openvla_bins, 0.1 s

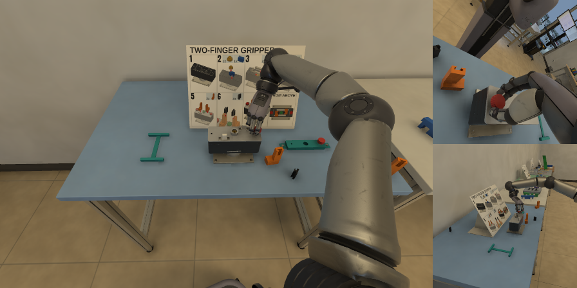R 131 -49 609, 0 66 75, -52 65 -56, 21, tips 12 20 105, 20 55 106, 6 53 106, -9 33 55. Base. Head -20 49. Camera 539, 0 -66 -75

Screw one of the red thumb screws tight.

128 128 128 128 155 158 13 128 131 127 128 127 128 128 127 128 128 128 126 128 128 128 128 128
